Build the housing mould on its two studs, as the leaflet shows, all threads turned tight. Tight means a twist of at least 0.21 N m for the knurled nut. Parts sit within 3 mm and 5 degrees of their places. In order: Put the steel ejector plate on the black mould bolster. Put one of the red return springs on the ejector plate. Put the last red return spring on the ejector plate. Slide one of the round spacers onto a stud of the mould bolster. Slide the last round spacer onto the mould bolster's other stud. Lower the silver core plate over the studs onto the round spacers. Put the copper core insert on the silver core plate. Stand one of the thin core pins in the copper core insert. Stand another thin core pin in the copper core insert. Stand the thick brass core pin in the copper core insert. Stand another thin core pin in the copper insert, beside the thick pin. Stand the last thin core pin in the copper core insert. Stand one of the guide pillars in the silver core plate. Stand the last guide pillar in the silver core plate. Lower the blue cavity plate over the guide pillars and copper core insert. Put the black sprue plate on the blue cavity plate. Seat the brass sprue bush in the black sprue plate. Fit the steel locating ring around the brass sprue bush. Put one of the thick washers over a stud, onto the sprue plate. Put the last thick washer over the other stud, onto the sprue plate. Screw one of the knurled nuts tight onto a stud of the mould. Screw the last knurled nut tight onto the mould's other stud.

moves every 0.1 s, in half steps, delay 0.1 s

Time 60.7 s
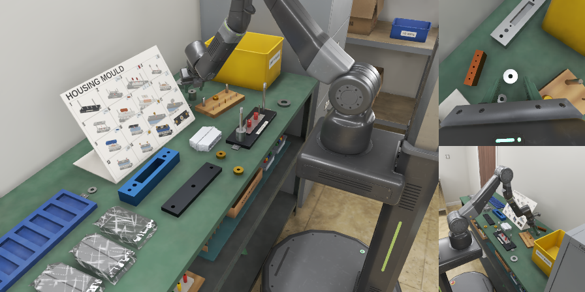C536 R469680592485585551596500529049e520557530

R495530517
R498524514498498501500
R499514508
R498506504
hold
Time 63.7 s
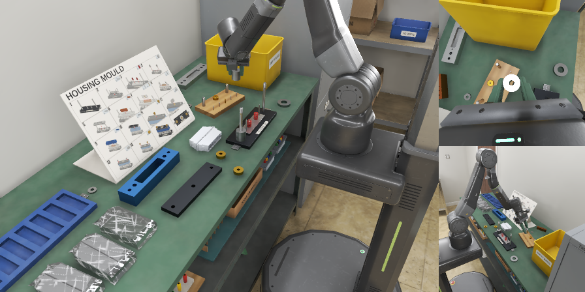C536 R516654579513585551597500474033e550529513

R590472453500536500500
R585484453500524500500
R574492458499512498500
R551496468
R529498482
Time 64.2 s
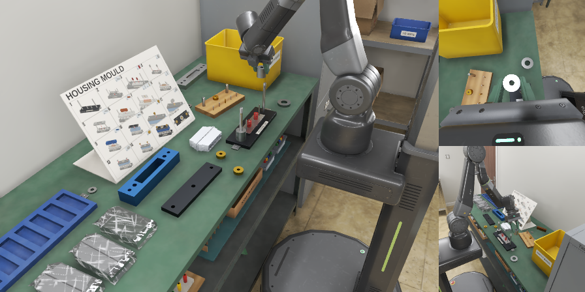C536 R538649567525585547588500453033e562524505

R514500492
hold
hold
hold
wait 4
R497498492
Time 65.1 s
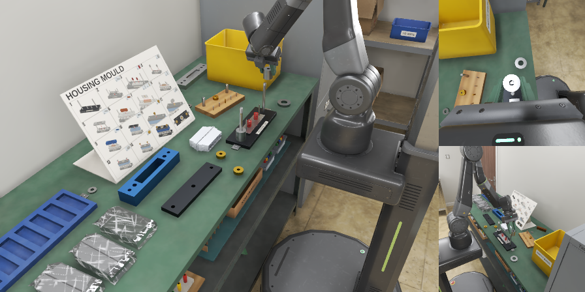C536 R541649566525585547588500453033e563523505

R492498486
R488498479
R486500475
R490502480
R497504490
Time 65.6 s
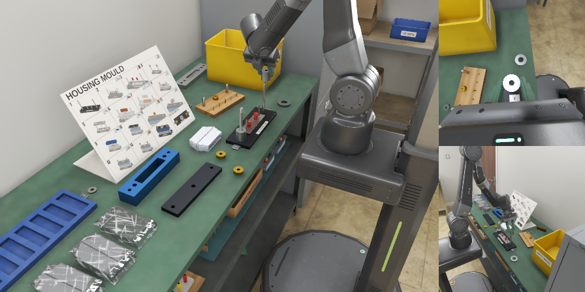C536 R538649561525585547588500453033e561523503

hold
R502500499
hold
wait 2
R500502500
R500508500
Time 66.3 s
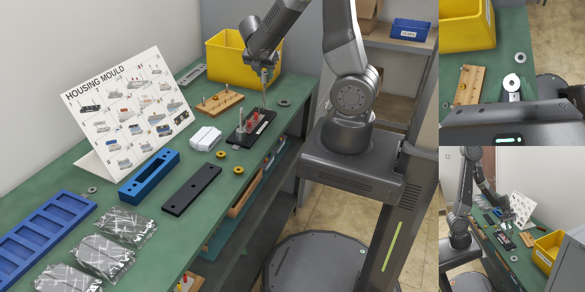C536 R537650561525585547588500453033e561524503

R500510500
R502508499
R502508499501500502500
R500508500
R500508500
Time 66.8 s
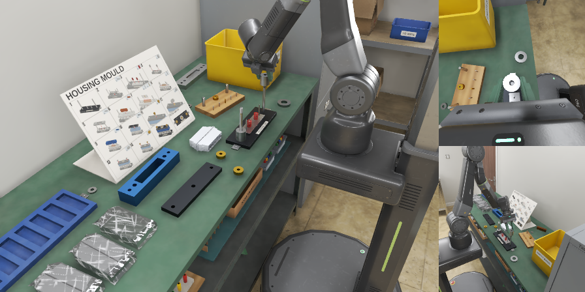C536 R537653561524585547588500453033e558525505

R500510497
R502510499
R502508499
R502508499
R502508499
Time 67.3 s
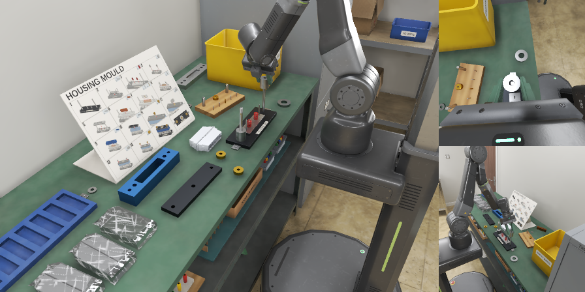C536 R537656561524585547588500453033e555526506

R502498499
hold
hold
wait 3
R503498500
R504498502
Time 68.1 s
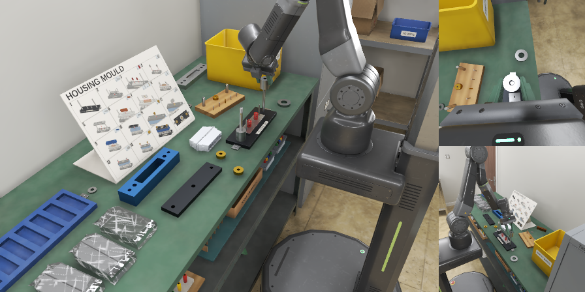C536 R537656561524585547588500453033e555526506

hold
R501498502
R498498501
R497498500
R499498498
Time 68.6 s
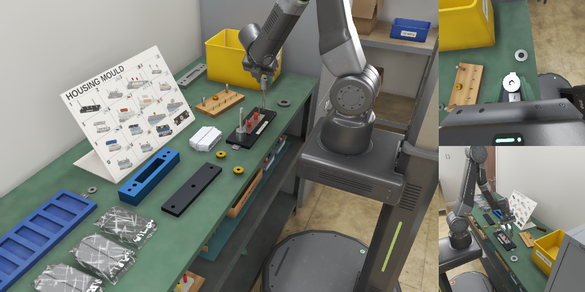C536 R537656561525585547588500453033e555526506

R500498497
hold
R503500498
R503500500
hold
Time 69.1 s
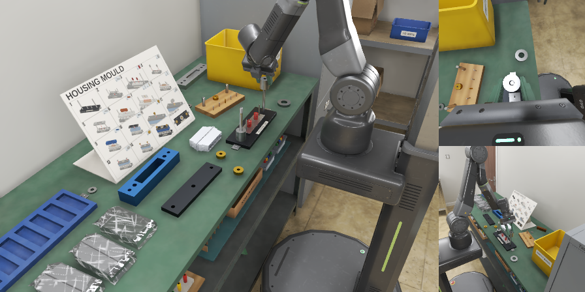C536 R538656560524585547588500453033e555526506

hold
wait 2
R502500499
R502502499
R500502500
hold
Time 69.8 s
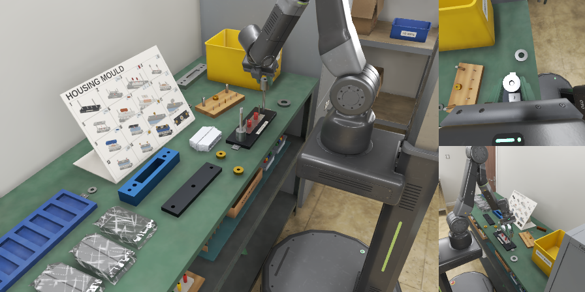C536 R537657561524585547588500453033e555526507

hold
hold
R502506499
R502518499
R500532500
R500544500
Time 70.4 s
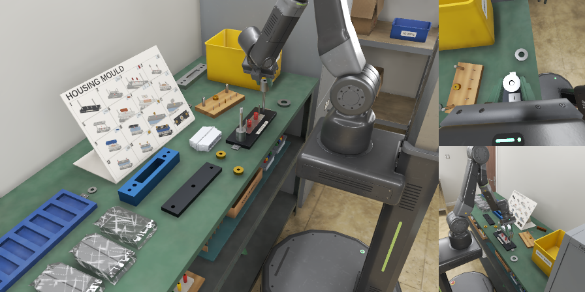C536 R537660561524585547588500453033e550528509

R502552499
R502556499
R502556499
R502552499
R502542499
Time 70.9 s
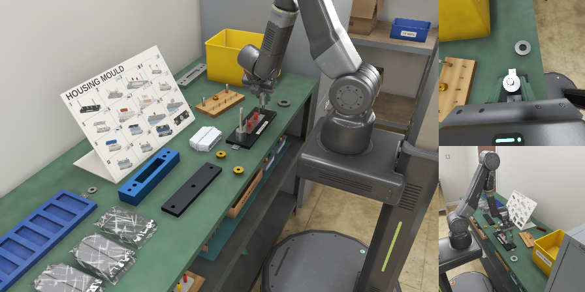C536 R537675561525585547588500453033e537539521

R502534499
R502522499
R502510499
R502502499
hold
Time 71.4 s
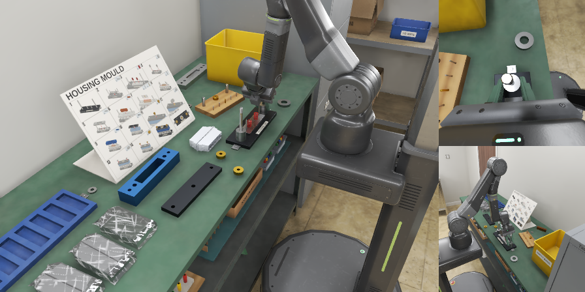C536 R537682561525585547588500453033e533543525

hold
R502498499
hold
hold
hold
R502500499500500500515
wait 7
R500496497
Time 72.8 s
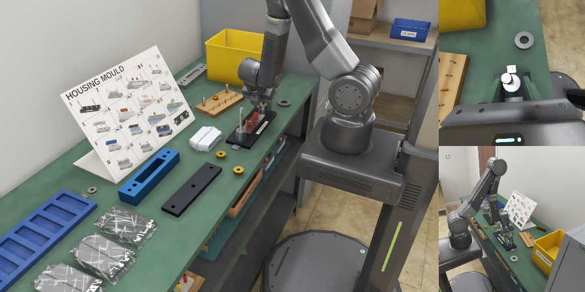C536 R537682561525585547588500453048e533543525

R498488494
R495474487500500500524
R487458477
R475444474
R454438483
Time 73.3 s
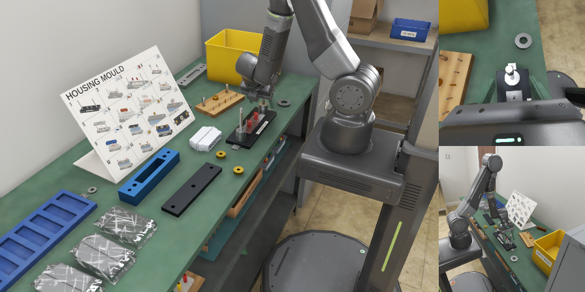C536 R534674557524585547588500453072e537536514

R436446499
R422466523
R416484545498500501500
R419498558494500502500
R422506563494500502500
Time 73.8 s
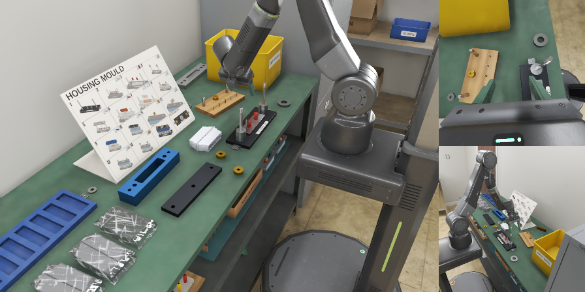C536 R513666564524586545588500453072e536536511

R426510568494500505500
R430512570494498505500
R433514573494498505500
R435516573494500505500
R440518575492500506500
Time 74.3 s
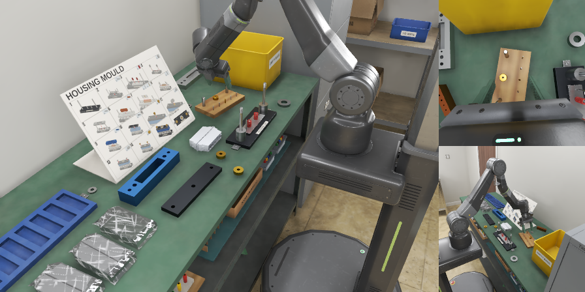C536 R493670584521590539589500454072e526547523

R442518578492498506500
R446518580494498505500
R447518582494498505500
R450518585494500505500
R454518587495500504500
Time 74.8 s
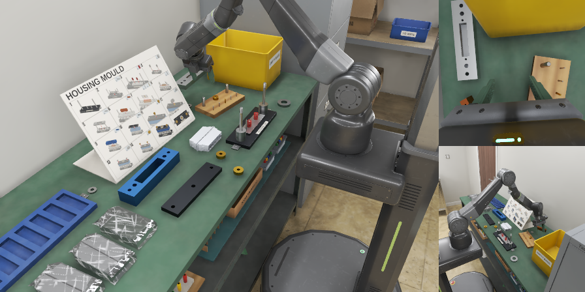C536 R477675607516593532589500454072e518563537

R458518586
R463516590
R467516591
R473514589
R480510579
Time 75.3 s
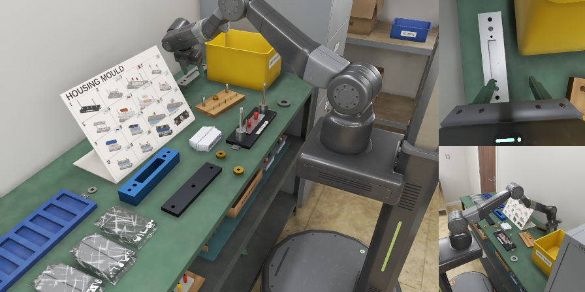C536 R467680632516594530589500454072e513587551

R488506563
R495502542
R500500523
R501498507
hold
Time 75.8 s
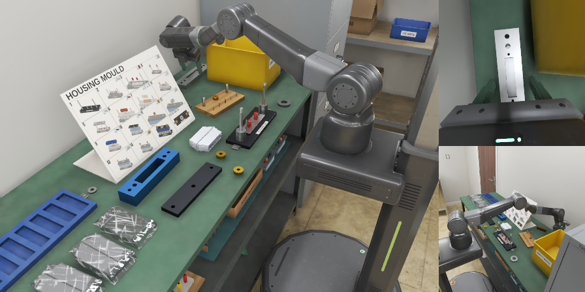C536 R465682642516594531589500454072e512600556

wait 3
R499496498
hold
R500498497
hold
hold
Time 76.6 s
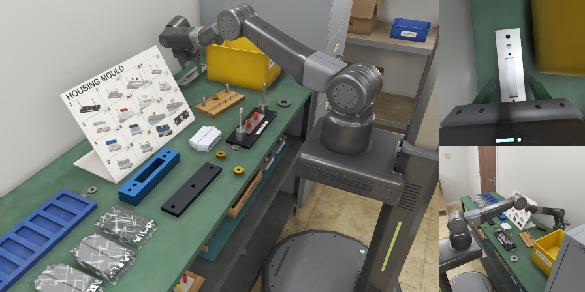C536 R465682642516594531589500455072e512600556

R502506499
R503514500498498501500
R504524505
R505530506500500500500
R504526505
R504514502
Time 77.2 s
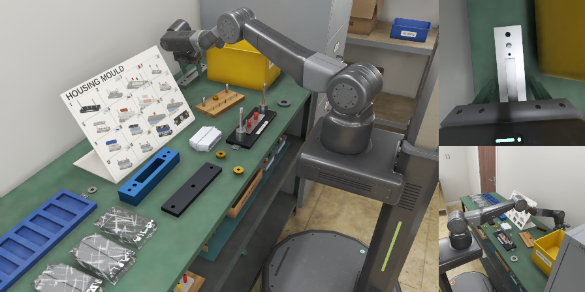C536 R466688644515594530589500455072e512605558

R504506499
hold
R502498499
R502498499500500500460
R502498499500500500460
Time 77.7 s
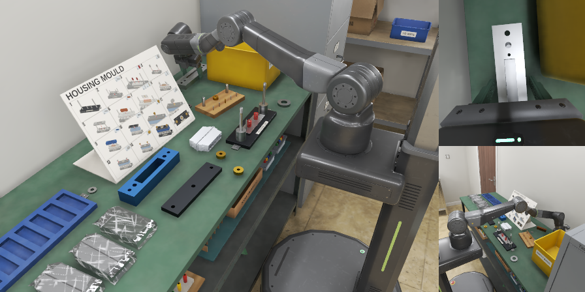C536 R466689644515594530589500455072e512606558

R500496497500500500460
hold
R500498497500500500460
R502498499500500500490
R502498499500500500490
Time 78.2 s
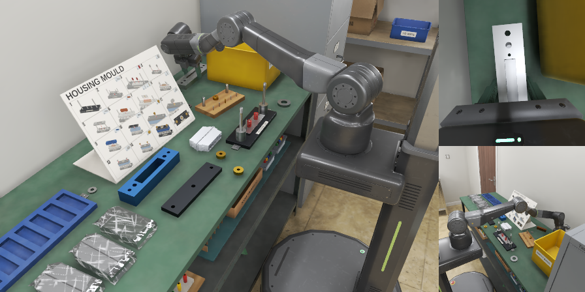C536 R466689644515594530589500455058e512606558

R502496499500500500490
R502490499
R500480497
R495458494
R485434487
R470414475
